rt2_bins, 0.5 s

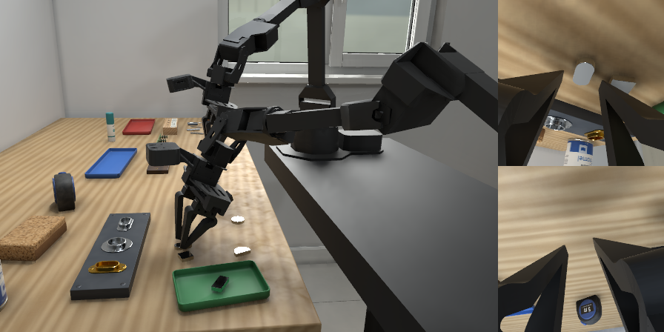R 376 -197 117, 23 4 -97, -6 100 3, 24. L 440 -10 20, 44 9 -89, -22 98 0, 33. Camera 435 616 338, -16 -94 -30, -99 16 2

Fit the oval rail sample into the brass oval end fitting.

0 128 128 128 128 128 128 162 128 128 126 129 128 129 128
